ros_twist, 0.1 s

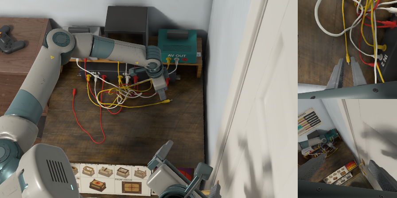R 304 -222 677, 66 30 -69, 5 -93 -36, 128. L 734 218 68, 14 -9 -99, 55 83 0, 20. Base. Camera -41 -419 1527, 41 38 -83, 66 -75 -1

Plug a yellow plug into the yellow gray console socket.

right_twist: {linear: {x: 0.000, y: 0.000, z: 0.000}, angular: {x: 0.00, y: 0.00, z: 0.00}}
right_gripper: {position: 0.128}
left_twist: {linear: {x: 0.035, y: -0.023, z: -0.116}, angular: {x: 0.00, y: 0.00, z: 0.00}}
left_gripper: {position: 0.020}
cmd_vel: {linear: {x: 0.000, y: 0.000}, angular: {z: 0.00}}
